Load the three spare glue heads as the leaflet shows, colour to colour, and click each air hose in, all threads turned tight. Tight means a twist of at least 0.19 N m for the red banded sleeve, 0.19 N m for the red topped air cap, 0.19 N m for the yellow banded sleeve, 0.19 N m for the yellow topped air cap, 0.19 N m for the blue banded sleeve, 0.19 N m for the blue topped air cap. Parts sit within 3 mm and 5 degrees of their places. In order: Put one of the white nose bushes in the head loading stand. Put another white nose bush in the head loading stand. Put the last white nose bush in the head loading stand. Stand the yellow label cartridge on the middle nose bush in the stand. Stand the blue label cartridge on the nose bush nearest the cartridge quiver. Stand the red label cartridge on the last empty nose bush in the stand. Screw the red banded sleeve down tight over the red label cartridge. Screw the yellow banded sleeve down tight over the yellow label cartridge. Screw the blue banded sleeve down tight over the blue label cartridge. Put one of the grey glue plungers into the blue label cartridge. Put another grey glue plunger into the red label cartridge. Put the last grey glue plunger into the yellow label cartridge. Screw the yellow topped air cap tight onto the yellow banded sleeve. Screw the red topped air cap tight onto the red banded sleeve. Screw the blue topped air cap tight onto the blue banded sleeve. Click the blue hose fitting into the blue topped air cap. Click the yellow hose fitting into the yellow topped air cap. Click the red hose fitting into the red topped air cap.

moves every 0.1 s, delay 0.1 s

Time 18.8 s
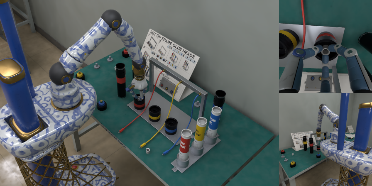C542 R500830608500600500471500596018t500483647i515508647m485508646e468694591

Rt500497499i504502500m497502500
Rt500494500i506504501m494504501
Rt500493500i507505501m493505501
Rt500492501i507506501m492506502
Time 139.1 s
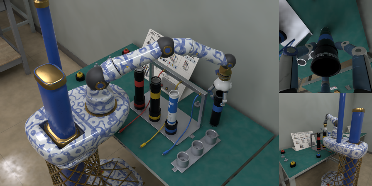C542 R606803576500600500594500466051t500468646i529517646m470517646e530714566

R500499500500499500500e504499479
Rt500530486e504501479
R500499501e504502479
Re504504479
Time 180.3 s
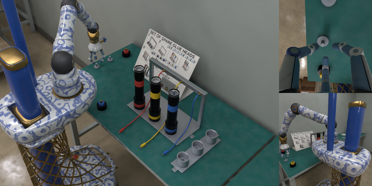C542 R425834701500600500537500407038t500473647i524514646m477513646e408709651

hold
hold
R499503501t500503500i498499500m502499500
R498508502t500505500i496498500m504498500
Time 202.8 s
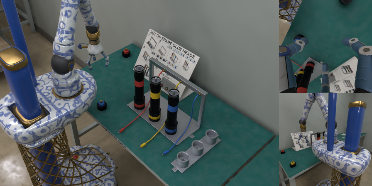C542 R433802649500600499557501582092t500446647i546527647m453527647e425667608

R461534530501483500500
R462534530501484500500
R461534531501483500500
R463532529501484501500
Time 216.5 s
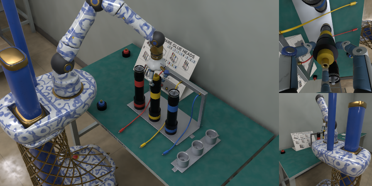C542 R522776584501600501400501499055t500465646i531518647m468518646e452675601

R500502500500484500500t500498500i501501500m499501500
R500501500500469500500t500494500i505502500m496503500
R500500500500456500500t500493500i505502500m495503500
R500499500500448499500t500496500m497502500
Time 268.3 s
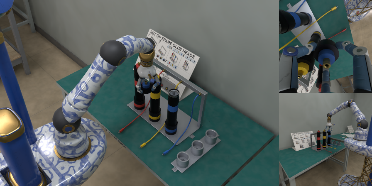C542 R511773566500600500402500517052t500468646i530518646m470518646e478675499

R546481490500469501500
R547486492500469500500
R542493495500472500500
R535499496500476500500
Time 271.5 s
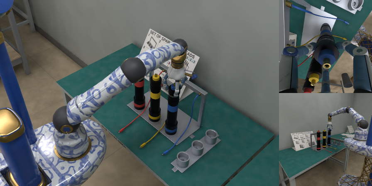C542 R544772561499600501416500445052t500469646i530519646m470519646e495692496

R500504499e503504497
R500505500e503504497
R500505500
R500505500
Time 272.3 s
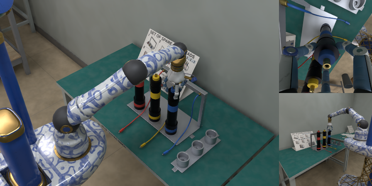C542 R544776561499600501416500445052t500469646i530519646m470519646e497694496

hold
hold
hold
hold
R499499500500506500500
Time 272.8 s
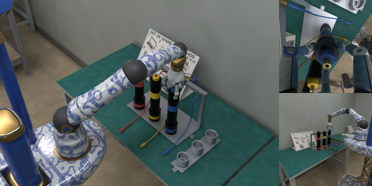C542 R544776561499600501416500445052t500469646i530519646m470519646e497694496

R499500500500513500500
R500500500500523500500i465484483
R500500500500534500500
R499500500500545500500
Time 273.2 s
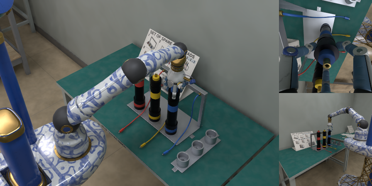C542 R544776560499600501405499469052t500469646i531518646m471519646e496693497

R499500500499551500500
R499500501499554500500
R499500501500554500500
R499500501500555500500
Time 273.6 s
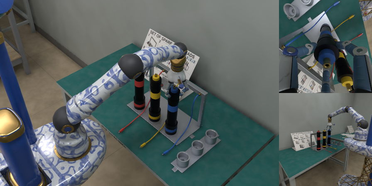C542 R544776560499600501409499542052t500469646i531518646m471519646e493690500

R499500502500555500500
R500500502499554500500
R500500502499554500500
R500500502500555500500t500523491i464486483m534482482
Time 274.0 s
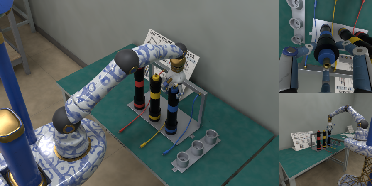C542 R543776560499600500468499595052t500468646i531518646m471519646e489688504

R500500502500555500500
R501499503500554500500e496499508
R501499503500554500500i463485482
R502500502500555500500
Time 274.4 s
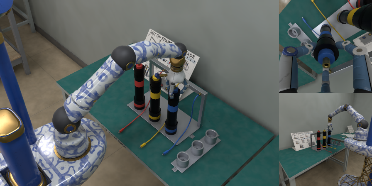C542 R543776560499600501546500589052t500467646i531518646m471518646e486686508

R502499502499555500500
R502499502499555500500
R502499501500554500500
R502499501500554499500
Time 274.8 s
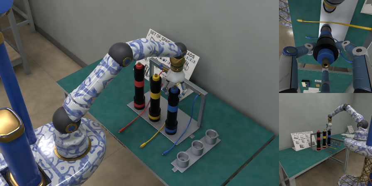C542 R543776560499600501596501527052t500467646i530518646m470517646e484686512

R502499501499554500500i465486482m534485483
R502499500499555500500
R503499500499555500500
R502499500499555499500
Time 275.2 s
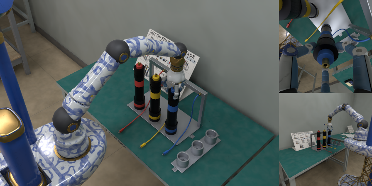C542 R543776561499600501586501448052t500467646i529518646m470517646e480685517

R502499499499554499500
R502499499500554500500
R502499499500554500500
R501499499499555500500i467484482m536486482
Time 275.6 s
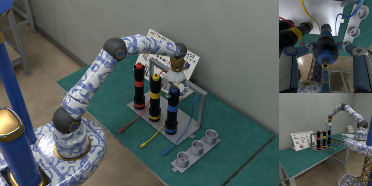C542 R543776561499600501522502402052t500468646i529519646m469517646e478686521

R501498499499555500500
R501498499499555500500
R501498499499553500500
R501498499499548500500
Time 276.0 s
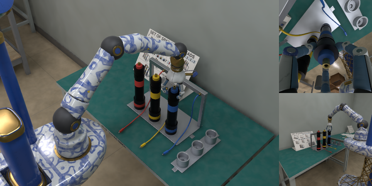C542 R543776561499600501444500417052t500468646i529519646m470518646e475687526

R500498499500539500500
R500498499500522500500
R500498499500508501500
hold
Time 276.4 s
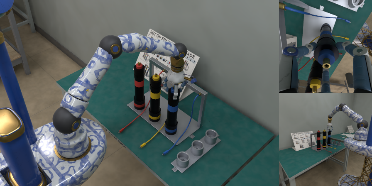C542 R543776561500600501413500451052t500468646i530519646m470519646e473688529

hold
R500499499t500518494i473488489m527487489
Rt500506498i490496497m510496497
R500500500t500499500i501500500m500501500
R499501500499497500500t500499500i501500500m499501500e502499497
R499501499500484500500t500498500i501500500e503498494
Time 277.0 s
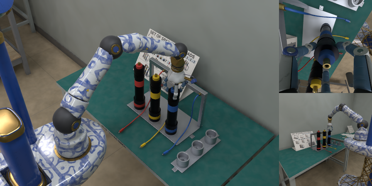C542 R544776561499600501413500451056t500467646i531520646m468520646e473689529

R500501500501469500500t500498500i501501500m499501500
R500500500500456500500t500493500i505502500m496503500
R500499500500449500500t500492500i504501500m495503500
R500499500501445500500t500494500m496502500
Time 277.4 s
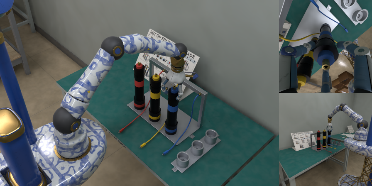C542 R543777561499600500448500415063t500462646i534521646m465521647e475688526

R500500500501445500500m499499500
R500500500501444500500
R499500500501445500500
R500499500501445500500
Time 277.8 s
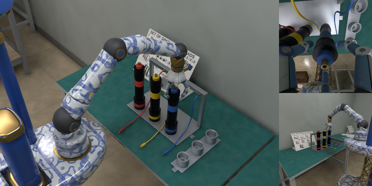C542 R543777561499600500517501401068t500458646i535521646m463521647e478687522

R500499500501445500500
R500500500501445500500
R500500499501445500500
R500500499500445500500
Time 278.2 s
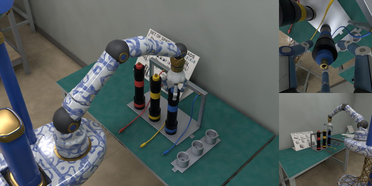C542 R543776561499600501589501454068t500458646i535521646m463521647e480686517

R500500500500444500500
R500500501501445500500
R500500500501446500500
R500500500501445500500
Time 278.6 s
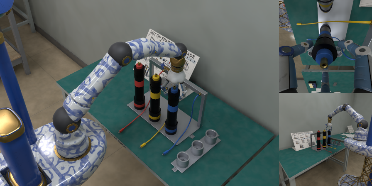C542 R543776561499600501594500533068t500458646i535521646m463521647e483686513

R500500500500445500500
R500500500500445500500e509502487
R500499500501445500500
R500499499501445500500
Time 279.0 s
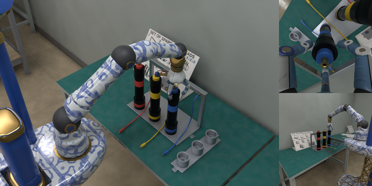C542 R543776561500600501540500592068t500458646i535521646m463521647e486686509

R499500500500445500500
R499501500500445500500
R500500500500445500500
R500500500501445500500
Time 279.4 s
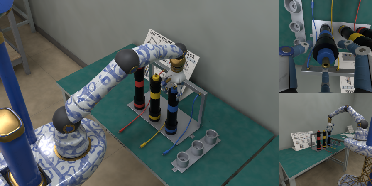C542 R543777560499600501460499592068t500458646i535521646m463521647e490688504

R500500500501445500500
R500500500500445500500
R500499500500445500500
R500500500501445500500
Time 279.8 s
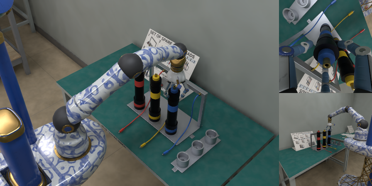C542 R543776560499600500406499534068t500458646i535521646m463521647e493690501

R500500500501445500500
R500500500500451500500
R500500500500461500500
R499500501500477500500
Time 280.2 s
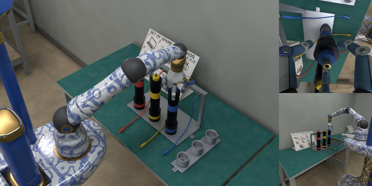C542 R544776560499600500406499467068t500458646i535521646m463521647e496692497

hold
R500500500
hold
hold
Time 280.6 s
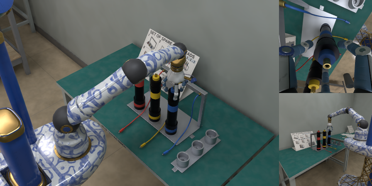C542 R543776561499600500415499448068t500458646i535521646m463521647e496693497

hold
Rt500505500i497498500m504498500
hold
Ri497498500m504498500
Rt500505500i497498500m504498500
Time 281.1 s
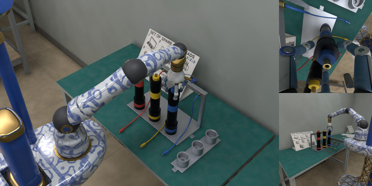C542 R543777561499600500414500448061t500462646i533520646m466519647e496693497

Ri497498500m504498500
Rt500504500i501500500m504498500
Rt500504500m500501500
Rt500504499i494496499m506497498
Rt500514496i480489494m520489493
Rt500523490i469482486m531481484
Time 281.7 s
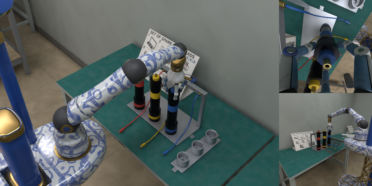C542 R543777561499600500414500448055t500467646i532519646m469518646e496693497

R500500500501503500500t500526488i467481483m534480482
R500500500500508500500
R500500500500518500500t500525489e499500500
R500500500500528500500
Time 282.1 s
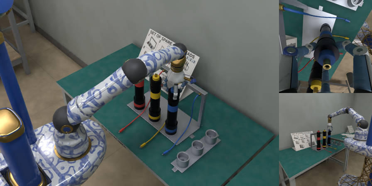C542 R543777561499600500410499456052t500469646i531517646m470517646e496693497

R499500499500538500500i467482484
R499500500499547500500
R499500500500551500500
R499499500500553500500
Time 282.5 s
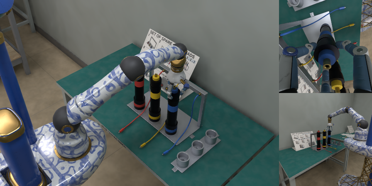C542 R544777560499600501401499515052t500469646i532517646m470517646e494691499

R499499501499553500500i466484484m532480483
R499499501499553500500
R500499501500553500500
R500499502500553500500
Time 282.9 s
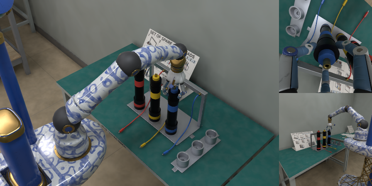C542 R543777560499600501440499580052t500468646i531517646m470517646e491689503

R500499502499554500500
R500499502499553500500
R500499502500553500500
R501499502500553500500
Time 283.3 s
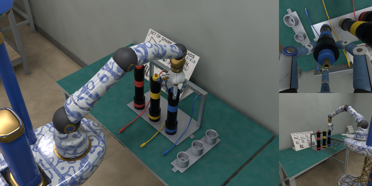C542 R543777560499600500505500600052t500468646i531517646m470516646e488687507

R501499502499553500500e496499508
R501499502499553500500
R502499502500552500500
R502499502500552500500
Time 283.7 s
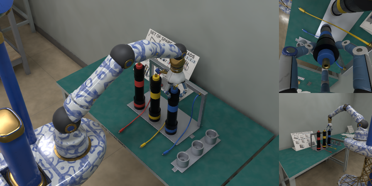C542 R543777560499600501581500559052t500467646i531517646m470515646e485686510

R502499502500554500500
R502499501499554500500
R502499501499553500500i468485484m533484483
R502498501500553500500
